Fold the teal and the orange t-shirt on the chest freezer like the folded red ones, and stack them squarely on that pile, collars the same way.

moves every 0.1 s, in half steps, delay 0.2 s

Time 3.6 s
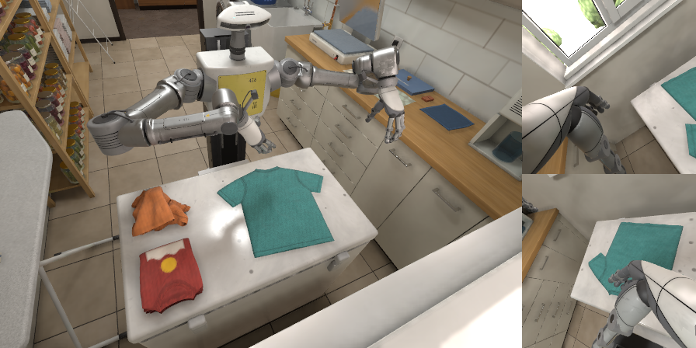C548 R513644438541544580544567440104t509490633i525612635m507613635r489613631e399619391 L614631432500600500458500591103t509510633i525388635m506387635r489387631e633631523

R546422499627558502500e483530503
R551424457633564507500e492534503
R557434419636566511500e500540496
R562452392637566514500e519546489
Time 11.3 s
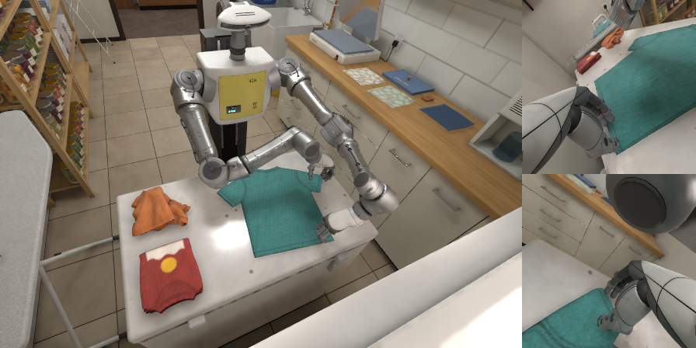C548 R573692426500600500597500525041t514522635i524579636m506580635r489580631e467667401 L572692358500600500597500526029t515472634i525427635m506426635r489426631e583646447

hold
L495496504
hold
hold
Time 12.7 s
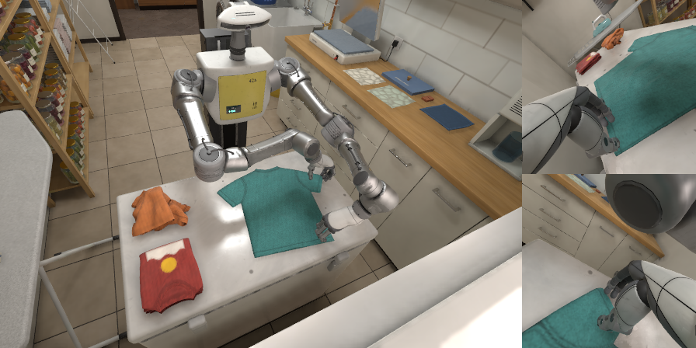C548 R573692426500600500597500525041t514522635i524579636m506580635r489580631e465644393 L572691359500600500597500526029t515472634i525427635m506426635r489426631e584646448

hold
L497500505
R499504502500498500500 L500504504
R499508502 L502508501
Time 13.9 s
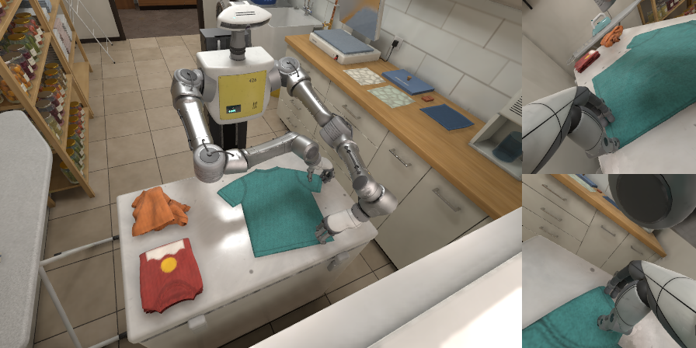C548 R573696426500600500597500526041t514522635i524579636m506580635r489580631e465646393 L573695359500600500597500526029t515472634i525427635m506426635r489426631e583647447

R497504501 L495504504
R497504501 L497504505
R499506502 L497502505
R499504502 L497502505
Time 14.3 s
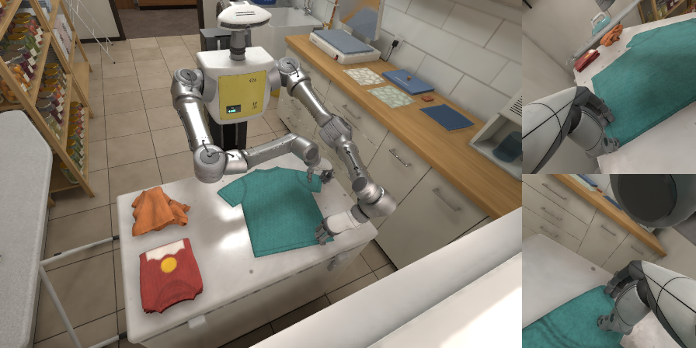C548 R573697426500600500597500526041t514522635i524579636m506580635r489580631e465647393 L572697359500600500597500526029t515472634i525427635m506426635r489426631e582648447

R496502503
hold
Ri501501499
R499500502
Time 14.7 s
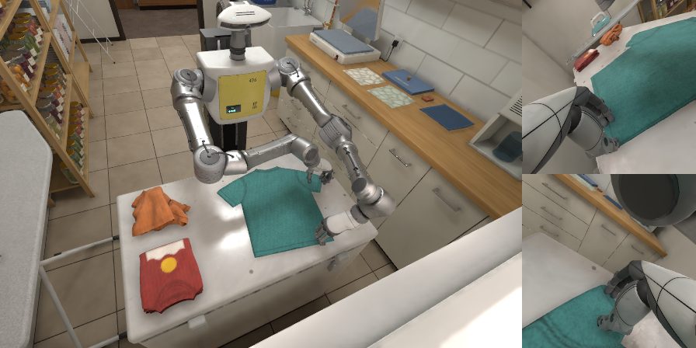C548 R573698426500600500597500526041t514522635i524579636m506579635r489580631e465648393 L573698359500600500597500526029t515472634i525427635m506426635r489426631e582648447

R499500502498500499500
R497502501500500496500t500500499i500501500m500501500 L497500505498500504500
R497502501502500492500m500501501 L497502505497500505500
Ri500500501 L498502504498500504500
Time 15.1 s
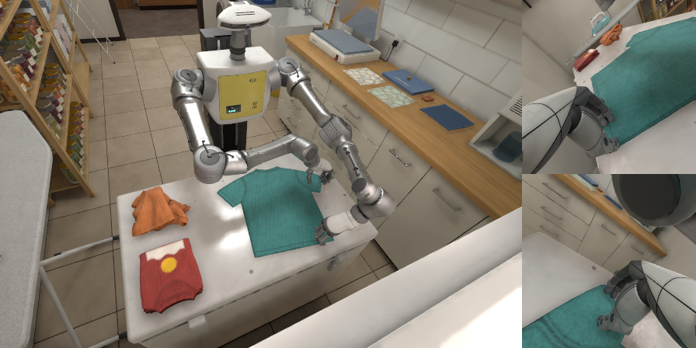C548 R573698426501600500597499526042t514521635i525579635m506579635r489580631e465648393 L573698359500600500597500526029t515472634i525427635m506426635r489426631e582648447

Rt500501500 L498500504
R497504501t500505500i500499500m500499500r500497500
Rt501510499i499496499m500497499r500495500 L497502505
Rt501512499i499495499m500496499r500495500
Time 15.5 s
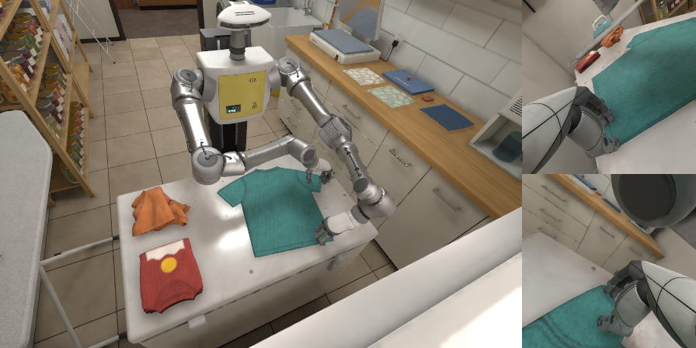C548 R573698426504600500597496526042t514521634i525580636m506580636r489580631e463650393 L573698359497600499597503525029t515472634i525427635m506426635r489426631e583649447

Rt500507499r500496500 L498504504i501499501
Rt500502500r500497500
Rt499499500m500499500r500497500 L498502504
R500504500
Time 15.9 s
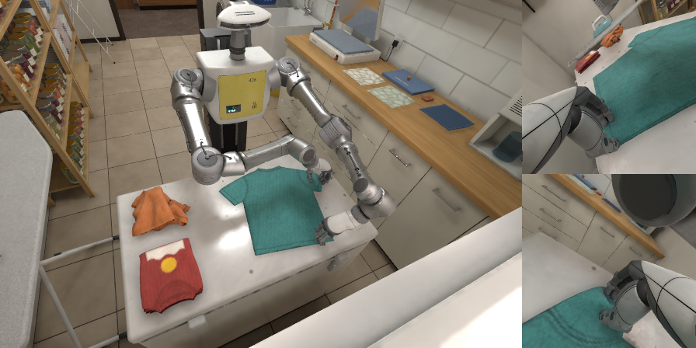C548 R573698426503600500597497526029t515530633i524575635m506576635r489574631e463650393 L573698359497600499597503525029t515472634i525427636m506426635r489426631e583649447

Rt499498501i500501501r500498500 Li500499500
Rt499497501
hold
Rt499498501m500499501r500499500 Lt500501500m500500501
hold
Ri501500500
Ri501499500m500499500r500499500
Rt500499500r500498500
Rt500502500i500497500m500498500 Lt500500501i500501500m500502500r500501500
R496504500t501515496i499490498m500494498 L494502504t501496501i500505500m500506500r500505500
R492504498t503530489i498482494m500490496 L492504503t501495500i500506500
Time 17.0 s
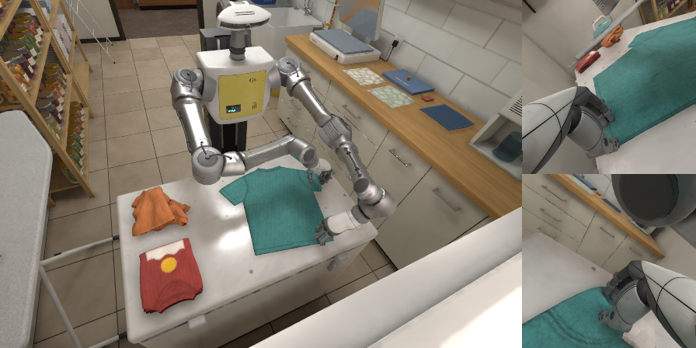C548 R573698427504600501597496526029t515530634i525575635m506574635r489569631e463650393 L573698359497600499597503525029t515472634i525427636m506426636r489426631e582649447

R492504498t505541481i497476491m500486495r500499500 L490504502t501493500i500506500m500506500r500505500
R494502499t503530485r500498500 L487504503t501492500i500506500m500506500r500505500
R494500499t502523487i498483493m500493498r500497500 L489502503t501494500i500506500m500506500r500505500
R494502499t502524487i498481493m500494499r500496500 L491502504t501493500i500506500m500506500r500505500
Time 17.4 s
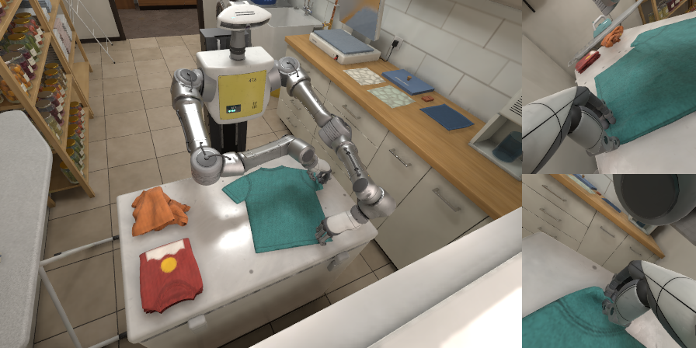C548 R572699426504600501597496526000t519549628i524563632m506564632r489568631e462650393 L572698358497600499597503526021t515470635i525433636m506433636r489431631e582649447

R491504500t502524486i498479492m499493498r500496500 L490502502t501493500i500506500m500506500r500505500
R491504500t502525486m499492498r500496500 L490504502t501493500i500506500m500506500r500505500
R492504498t503526485i498477491m499491497r500496500 L490504502t501492499i500506499m500506499r500505500
Rt503527484 L492504503t501492499i500506499m500506499r500505500
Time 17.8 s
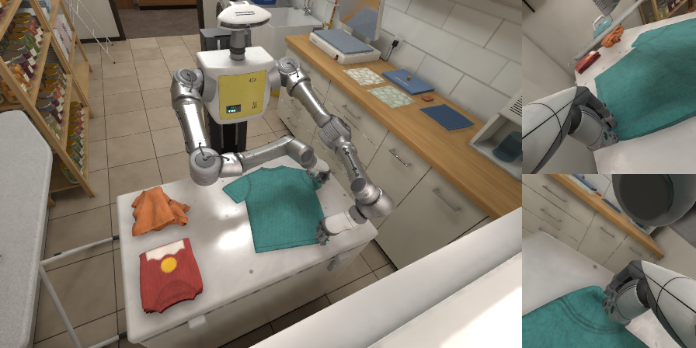C548 R571698426504600501596496526000t519551629i523564634m506560632r489564631e461651392 L570698358497600499597503525006t516462635i525440636m506440636r489437631e582649447

Rt503527484i499476490m500492497r500498500 Li500506499m500506499r500505500
Rt503527484r500498500 L495506502t502480493i497509496m500505497r500507500
Rt503527484i501475489 Lt505462483i494519492m499511494
R497504501t503526485m500491496r500498500 Lt508449470i492526486m498515491
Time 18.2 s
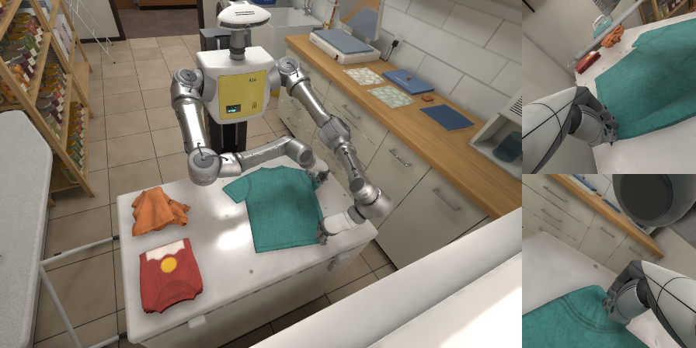C548 R570698426504600501596496526000t519551629i520565634m505558632r489560631e460651392 L569698358497600499597503526000t517460636i526445636m507445636r489444632e582649447

Rt503526485i494477490 L495504504t507450471
Rt503526484 Lt507450471
Rt503526484i498474489r500499500 L498504504t507451471
Rt503527483i498474488 Lt507451471
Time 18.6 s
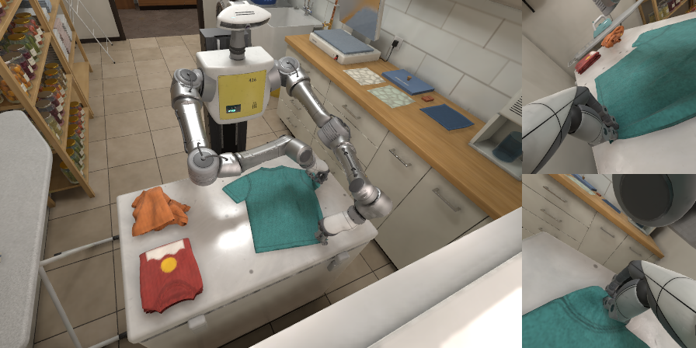C548 R570698426504600501596496526000t519553629i523564635m505558633r489558631e460651392 L569698358497600499597503525000t517458636i526446636m508445636r489449632e581649447

Rt503527484m500491496 Lt507451471i492526486
R497504501t503527484r500499500 Lt507451471
Rt503527483i495474488m501490495 Lt507451471
Rt503527483m501490495r500499500 Lt507451471
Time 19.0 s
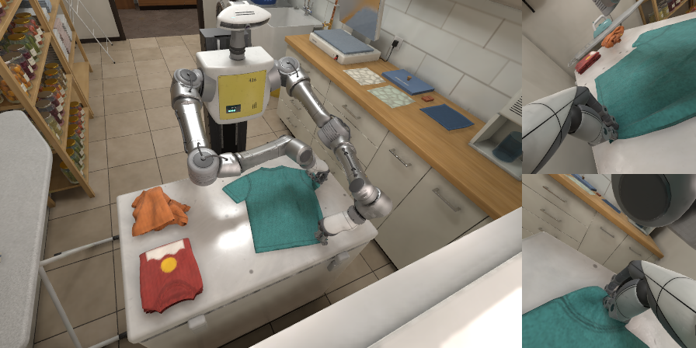C548 R570698425504600501597496526000t520554629i526563635m505558633r489557632e460650392 L569698358497600499597503525000t517458635i526446636m509444636r489449632e581649447

Rt503527483 Lt507451471
Rt503527483 Lt507451471
Rt503527483 Lt507451471
Rt503527483 Lt507451471
Rt503527483 Lt507451471
Rt503527483r500499500 Lt507451471
Rt503527483 Lt507451471
Rt503527483 Lt507451471
Rt503527483 Lt507451471
Rt503527483 Lt507451471
Rt503527483 Lt507451471
Rt503527483 Lt507451471
R497500501500502500500t503527483 L495502504t507451471
R495494502t503527483 L495500504501502498500t507451471
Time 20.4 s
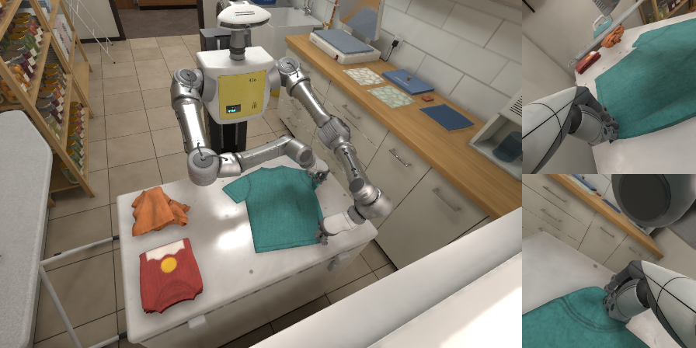C548 R570698426504600501597496526000t520554629i526563635m506558634r489556632e460650392 L569698358497600499597503525000t517458635i526446636m509444636r489449632e582649447

R491486500500502500500t503527483 L494496504502504496500t507451471
R489480499499504497500t503527483 L490492502500504496500t507451471
R487476500500506496500t503527483m499489495 L489490503500504496500t507451471
R484474501502506496500t503527483 L489488503501506494500t507451471
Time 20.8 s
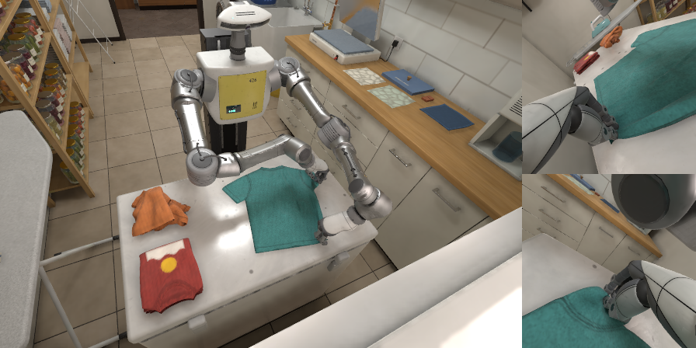C548 R569696425504600501597495524000t520554629i526563635m506558634r489556632e459650392 L569697358499600500597501524000t517458635i526446636m509444636r489449632e581649446

R482472500502506496500t503527483 L489486503502504492500t507451471
R479472498501504494500t503527483 L487484503502502492500t507451471
R477474497501502494500t503527483 L485486503502502492500t507451471
R475474496501500494500t503527483 L481486502502502492500t507451471
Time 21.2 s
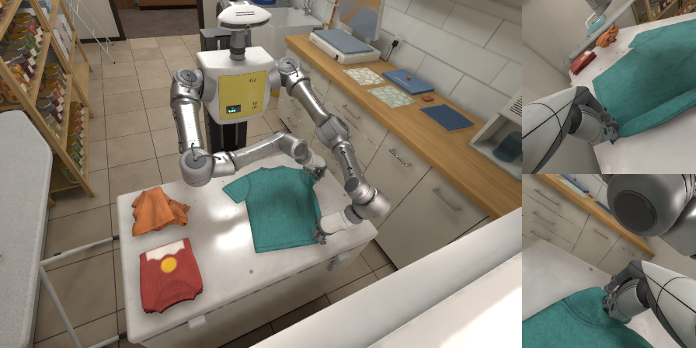C548 R566691425508600501598492520000t520554629i526563635m505557634r489556632e455649390 L567695357504600501598496521000t517458635i526446636m509444636r489449632e579647445

R472474497502500492500t503527483 L481488502503500490500t507451471
R471476496502500492500t503527483 L484488501501500489500t507451471
R471478496502500492500t503527483 L484490501501500489500t507451471
R471482496502500492500t503527483 L486492502503500490500t507451471
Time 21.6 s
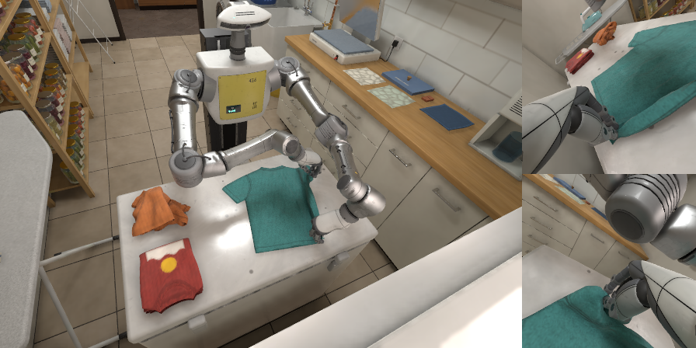C548 R561685424514599502597486519000t520554629i526563635m505557634r489556632e447649389 L564693357510599502597489520000t517458635i526446636m509444636r489449632e577645444

R469488495504500493500t503527483 L487494503502500492500t507451471
R471488496501500494500t503527483 L489496503502500492500t507451471
R474490498501500494500t503527483 L491496504502500492500t507451471
R474494498501500494500t503527483 L492496503501500494500t507451471
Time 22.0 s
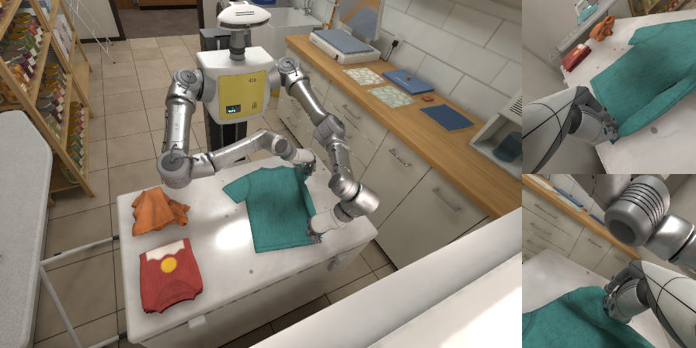C548 R554682422520598504596480519000t520554629i526563635m505557634r489556632e438650387 L562692356517598504596482519000t517458635i526446636m509444636r489449632e575644443

R477496497502500496500t503527483 L492496503501500494500t507451471
R480496499502500496500t503527483 L494498504501500494500t507451471
R488496501t503527483 Lt507451471
Rt503527483 Lt507451471
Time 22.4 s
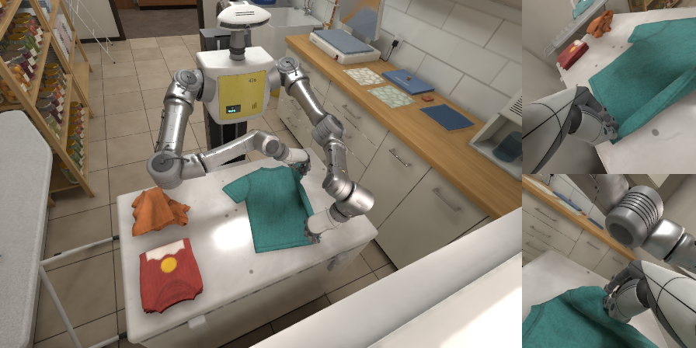C548 R549680421524597505595476518000t520554629i526563635m505557634r489556632e431651387 L560691356523597505595477519000t517458635i526446636m509444636r489449632e573643442

Rt503527483 Lt507451471
Rt503527483 L500498504t507451471
Rt503527483 Lt507451471
Rt503527483 Lt507451471
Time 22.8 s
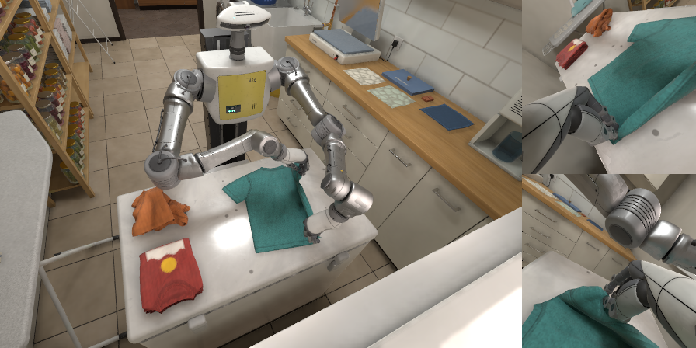C548 R548680421525597505595475518000t520554629i526563635m505557634r489556632e429652388 L560691356523597505595476519000t517458635i526446636m509444636r489449632e573643442

Rt503527483 Lt507451471
R501500503t503527483 L502498505t507451471
R503500504t503527483 Lt507451471
Rt503527483 Lt507451471
Rt503527483 Lt507451471
Rt503527483 Lt507451471
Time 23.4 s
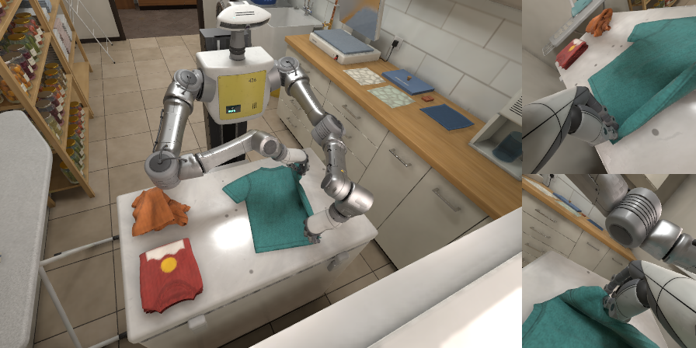C548 R548680421524597505595475518000t520554629i526563635m505557634r489556632e429652388 L561691356523597505595476519000t517458635i526446636m509444636r489449632e573643442

R496498503501500498500t503527483 Lt507451471
R488500501500500496500t503527483 L495500504500500496500t507451471
R482502500501500494500t503527483 L494500504500500491500t507451471
R476504499502500492500t503527483 L490498502501500489500t507451471
R471506496502500492500t503527483 L490498502502500487500t507451471
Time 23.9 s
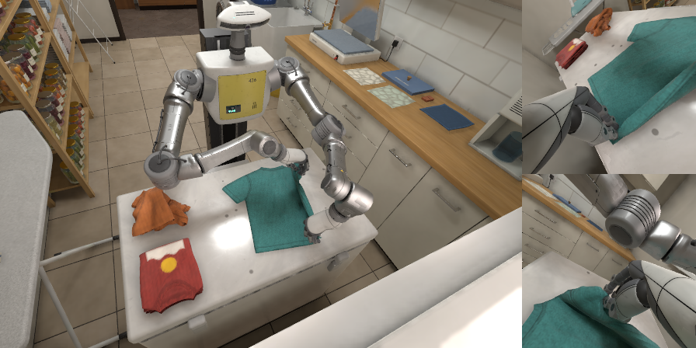C548 R548680421526596505595474518000t520554629i526563635m505557634r489556632e428653388 L560691356524597505595475519000t517458635i526446636m509444636r489449632e573643442

R469510495501500489500t503527483 L489500503503502486500t507451471
R467512494502500487500t503527483 L489500503503502486500t507451471
R466514496502500487500t503527483 L489500503502500483500t507451471m496516491
R466518496502500487500t503527483 L491502504503500481500t507451471
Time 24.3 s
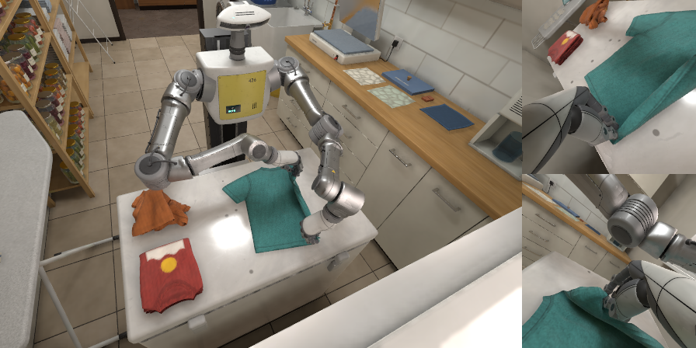C548 R543682420531595506593468518000t520554629i526563635m505557634r489556632e418657390 L559692356532594506593467519000t517458635i526446636m509444636r489449632e570642440

R468524497505500487500t503527483 L492506503502500483500t507451471
R470526498505500487500t503527483 L492506503504500484500t507451471
R472526497502500487500t503527483 L492506503504500484500t507451471
R476526499502500487500t503527483 L492508503502500483500t507451471
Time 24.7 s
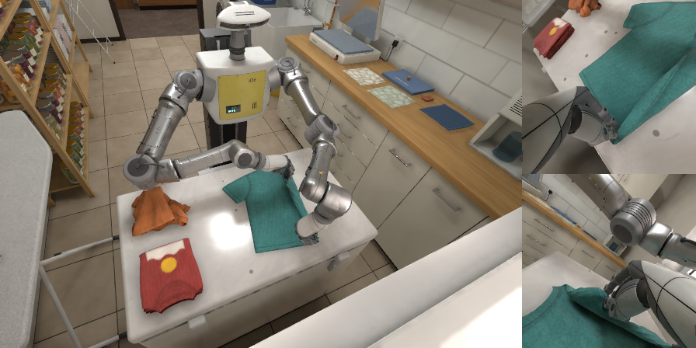C548 R535686419542591508589457517000t520554629i526563635m505557634r489556632e406664394 L557692356545589509587454517000t517458635i526446636m509444636r489449632e565642439

R480526499501500489500t503528483 L495510504501500485500t507451471
R485524499503500490500t503528483 L497508505502500487500t507451471
R487520500502500492500t503528483i494473488 L499506506503500490500t507451471
R490514502501500494500t503528482 L497504505502502492500t507451471
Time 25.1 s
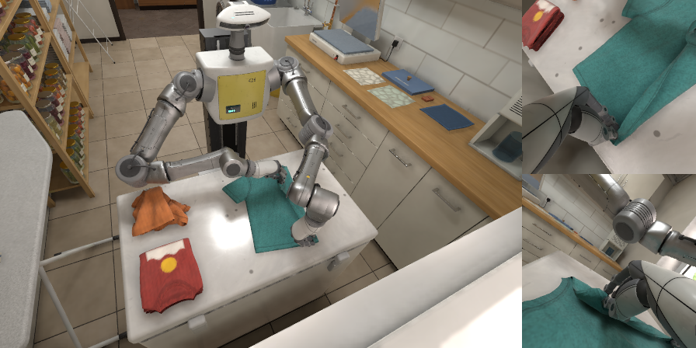C548 R529692418550586509584449517000t520554629i526563635m505557634r489556632e396670400 L556694355556582511581443516000t517458635i526446636m509444636r489449632e559641437

R495508502t503528482m501489494r500499500 Lt507451471
Rt503528482i494472487 Lt507451471
Rt503528482 L502498505t507451471
Rt503529482m499488494 Lt507451471
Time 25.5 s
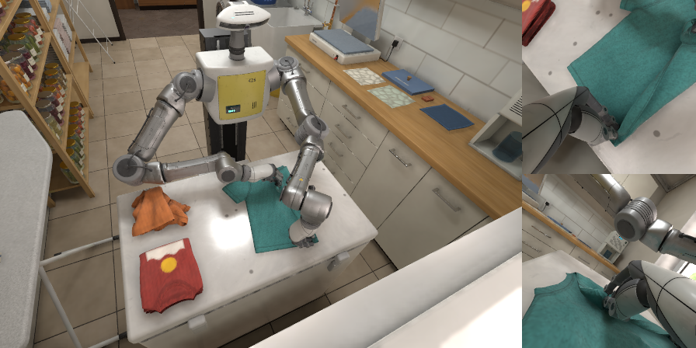C548 R527695417554583510582445516000t520554629i526563636m506557634r489556632e392672403 L556696355560579512577438515000t517458635i526446636m509444636r489449632e555641436

Rt503529482 Lt507451471
Rt503529482r500499499 Lt507451471
Rt503529482 Lt507451471
Rt503529481 Lt507451471
Rt503529481r500499500 L503498508t507451471
Rt503529481 Lt507451471
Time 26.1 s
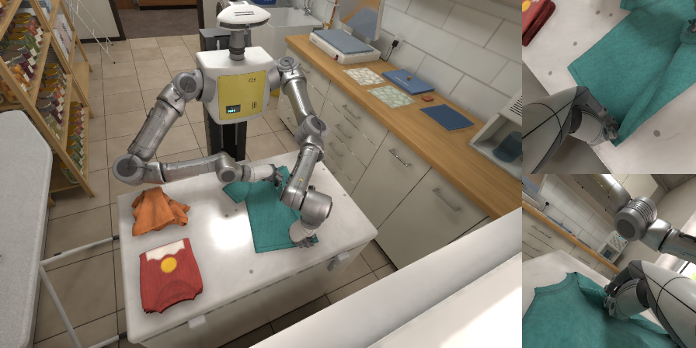C548 R527695417554583510582445516000t520554630i526564636m507558635r489555631e392672403 L556696355560579511578439515000t517458635i526446636m509444636r489449632e555641436

Rt503529481 L502498505t507451471
Rt503529481 Lt507451471
R504494505t503529481 Lt507451471
R510488507t503529481i494471486 L500498504500498500500t507451471
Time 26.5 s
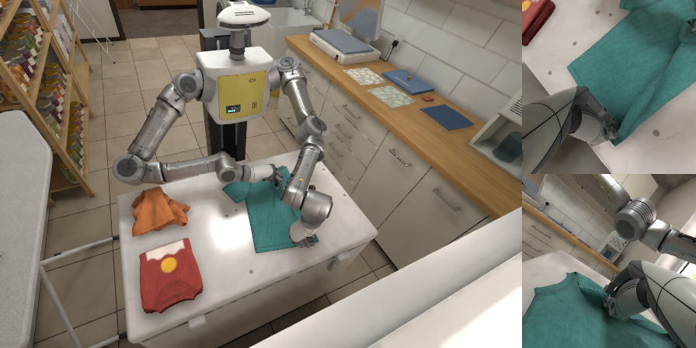C548 R527695417554583510582445516000t520555629i526564636m507558635r489554631e392672403 L556696355560579512578439515000t517458635i526446636m509444636r489449632e556641436

R514486507499498502500t503529482 Lt507451471
R517488506t503529482m499487493 L499496506t507451471
R520494506t503529482 L499498506t507451471
R517500506t503528482 L499500506t507451471
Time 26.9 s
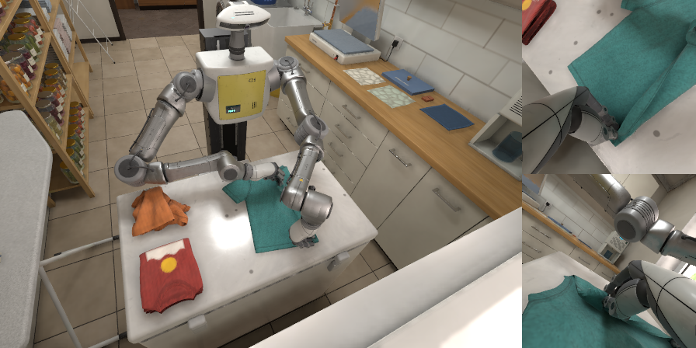C548 R529693418553584511582446517000t520555629i526564636m507558635r489554631e395672402 L556696355560579512577439515000t517458635i526446636m509444636r489449632e555641436

R515508506t503528482 L497500505t507451471
R513512505t503528482 L497500505t507451471
R509510505t503528482 L499500506t507451471
Rt503528482 Lt507451471
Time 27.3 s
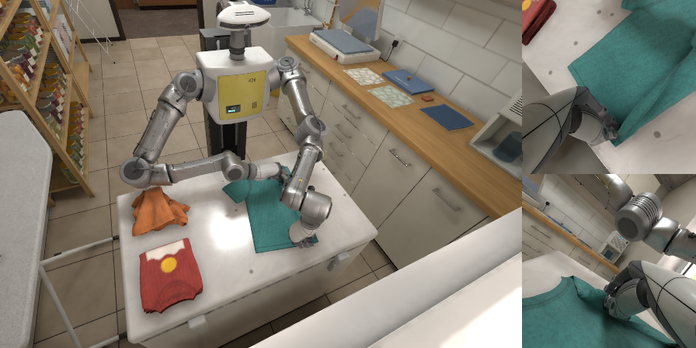C548 R533694418553584511582446517000t520555629i526564636m507558635r489554631e398673401 L556696355560579512577439515000t517458635i526446636m509444636r489449632e555641436

Rt503528482 Lt507451471
Rt503528482 Lt507451471
Rt503528482 Lt507451471
R499500502498500508500t502523486i495475488m499490494r500502500 L500498504498500508500t506457477i494522489m497513493r500497500
R496498503495500522500t499503498i497489495m499501498r499510501 L497494505495500522500t502480490i498502498m498500497r500488501
R498496504493500530500t496480504i499504499m499512500r500514500 L499494506492500534500t498506498i499487500m498487500r500482501
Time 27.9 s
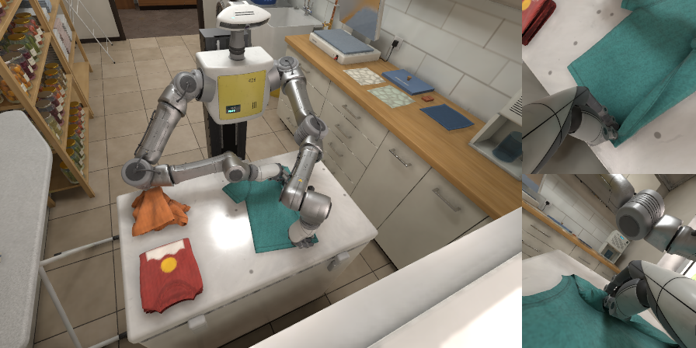C548 R533695418553584511582446517000t520555629i526564636m507558635r489554631e399675401 L555696355560579512577439515000t517458635i526446636m509444636r489449632e555641436

R501496503493500535500t495472505i501508499m500515500r500517500 L504496506492500537500t498515499i500482500m498485500r500481500
R499496502493500537500t494469505i500509499m500515501r500510499 L502496505493500537500t497520500i499482499m498484500r500488499
R495496502493500537500t497484502i500507500m500507501r500507500 L497496505493500537500t498513501i500490500m499492500r500494499
R493496501493500535500t499496500i500502500m500502500 L495498504493500537500t499504501
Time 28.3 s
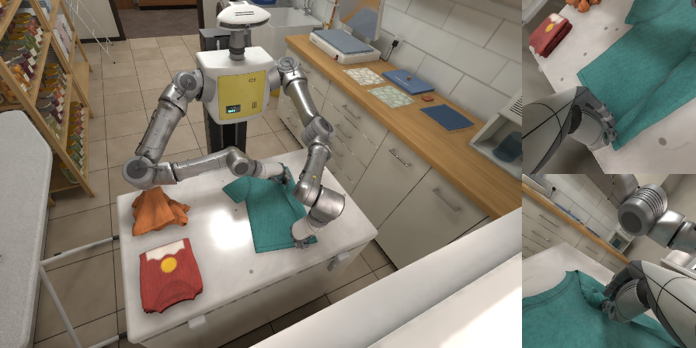C548 R532695418535593507591464518011t517540633i525567635m506568635r489568631e405666395 L554696355542590508589457518010t517461633i525435636m508434636r489432632e563644438

R493498501492500534500t500502500m500499500 L498500504493500537500t500499500i500501500
R491498500493500530500 L495498504493500535500
R488496501494500526500t500502500 L495498504495498531500
R482496500494500520500 L492496503496498525500
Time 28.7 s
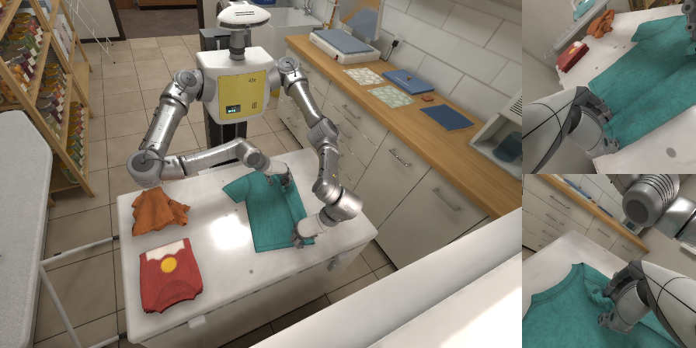C548 R530696418510600502598490519032t515526634i525574635m506575635r489574631e415652389 L552696355516599503597484519032t515473635i525425636m507426635r489426631e570647441

R480496499498500513500 L487496503494500520500
R479498498499500506500 L481498502495500513500
R475500496 L481500502499500506500
R472500497499500502500 L479500501
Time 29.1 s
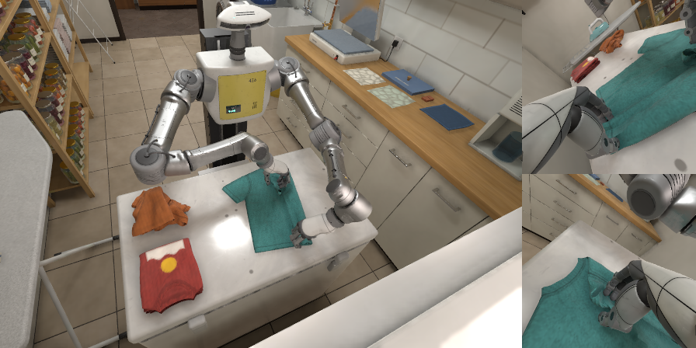C548 R526695417495600499598506519030t515528634i525574635m506574635r489575631e419645387 L550696354496600499598504520030t515472634i524426635m507426635r489426631e572650443

R472500497 L479498501e487486491
R474500498 L479496502
R475498496 L479496501
R476498499 L479498501
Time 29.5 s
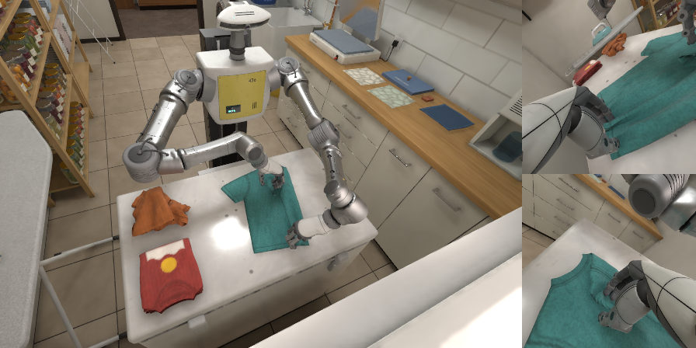C548 R520696416493600498598507519030t515528634i525574635m506574635r489575631e414644387 L545696353493600499598507520030t515472634i524426635m507426635r489426631e571650442

R476496499 L479496501
R477490497 L481490502
R479484496 L483482503
R482476500 L485476503
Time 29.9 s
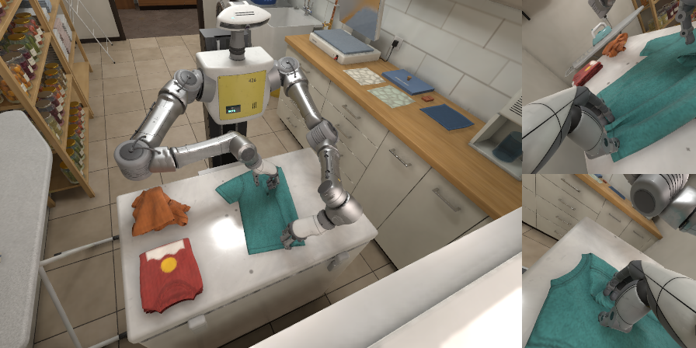C548 R514695415493600498598507519030t515528634i525574635m506574635r489575631e408643389 L541696352494600499598507520030t515472634i524426635m507426635r489426631e569650441

R487470500 L489472503
R491468500 L492470503
R493468501 L494470504
R495476502 L497478505
